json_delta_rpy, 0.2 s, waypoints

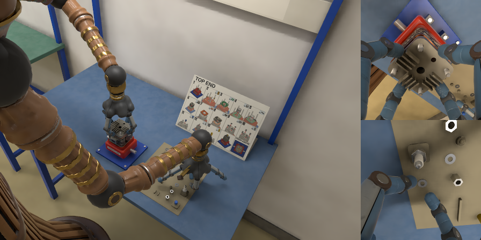R 636 -275 33, 0 0 -100, 54 84 0, 26, tips 0 -23 179, 146 0 157, 0 23 178, -146 0 157. L 478 82 170, 0 0 -100, 94 34 0, 80, tips 0 50 178, 51 1 178, 0 -49 178, -49 0 178. Base. Camera 73 -745 1108, 49 52 -69, 78 -62 9

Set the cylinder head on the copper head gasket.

{"right": {"position": {"x": -0.1, "y": 0.1, "z": 0.2}, "thumb": {"thumb_x": 0.0, "thumb_y": 0.0, "thumb_z": -0.3}, "index": {"index_x": -0.7, "index_y": 0.0, "index_z": 0.4}, "middle": {"middle_x": 0.0, "middle_y": 0.4, "middle_z": 0.2}}, "left": {"position": {"x": 0.3, "y": 0.3, "z": -1.9}, "grip": 0.33, "thumb": {"thumb_x": 0.0, "thumb_y": -17.8, "thumb_z": -5.7}, "index": {"index_x": -27.0, "index_y": 1.5, "index_z": -10.0}, "middle": {"middle_x": 0.0, "middle_y": 25.2, "middle_z": -9.3}, "ring": {"ring_x": 25.0, "ring_y": 0.5, "ring_z": -9.0}}}
